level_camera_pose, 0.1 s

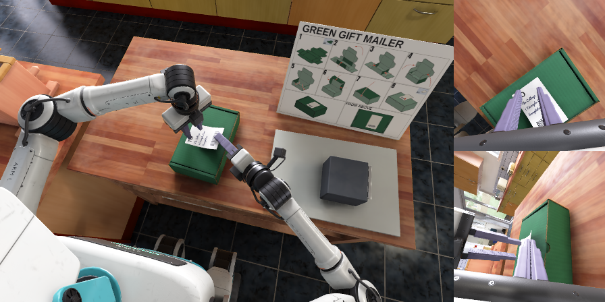R -57 674 324, -55 35 76, 40 91 -13, 0. L -142 671 352, -8 99 8, 72 0 69, 34. Base. Camera 1614, -5 92 38, 100 5 0
R486668331445535576540591487000 L465668338492599508572500569034 B500500500

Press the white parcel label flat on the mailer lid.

R486668331445535575540591487000 L465671338493599508572500569034
